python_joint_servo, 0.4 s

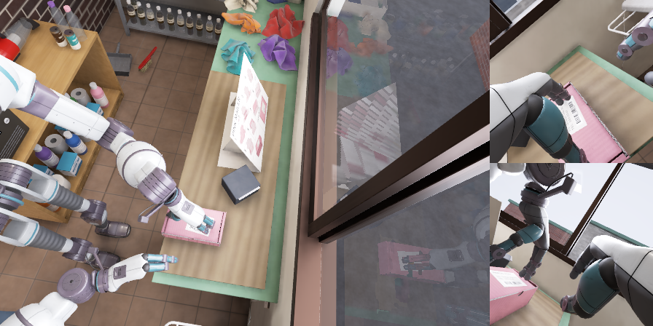R joints 36 60 -68 128 127 45 -78, 569 -124 983, 74 27 -62, 58 23 78, 23, tips 21 28 153, 22 88 155, 9 55 93. L joints 33 14 -31 116 12 -99 28, 597 27 935, -12 2 -99, -98 16 12, 119, tips 22 14 152, 30 -130 153, 6 -130 155. Torso joints 550. Base. Camera 730 -200 1949, 3 44 -90, 98 16 11
right.servo_j([0.632, 1.055, -1.179, 2.239, 2.215, 0.791, -1.366])
right.gripper.move(0.023)
right.move_thumb(0.021, 0.028, 0.153)
right.move_index(0.022, 0.088, 0.155)
right.move_middle(0.009, 0.055, 0.093)
left.servo_j([0.583, 0.249, -0.548, 2.021, 0.214, -1.728, 0.488])
left.gripper.move(0.119)
left.move_thumb(0.022, 0.014, 0.152)
left.move_index(0.030, -0.130, 0.153)
left.move_middle(0.006, -0.130, 0.155)
torso.move(0.550)
base.move(0.000, 0.000, 0.000)

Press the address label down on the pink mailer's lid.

right.servo_j([0.632, 1.056, -1.178, 2.237, 2.214, 0.789, -1.362])
right.move_thumb(0.021, 0.029, 0.153)
left.servo_j([0.572, 0.247, -0.557, 1.993, 0.202, -1.692, 0.487])
